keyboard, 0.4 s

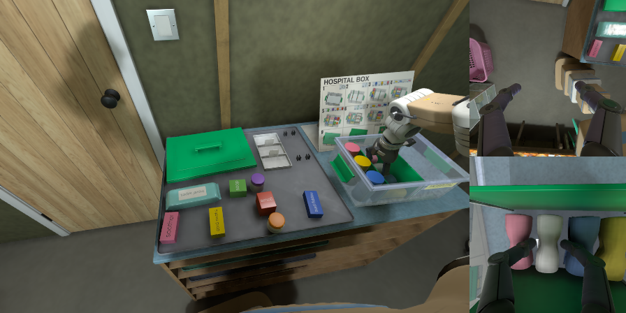R 527 563 484, 20 97 15, 11 13 -99, 40, tips 0 -28 146, 0 29 146. L -440 216 143, 0 100 0, 95 0 31, 91, tips 0 54 146, 0 -53 147. Base. Head -18 46. Camera 601, 0 72 69, 100 0 0

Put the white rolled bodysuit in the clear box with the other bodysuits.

R> r9 x1 index 0 -1 0
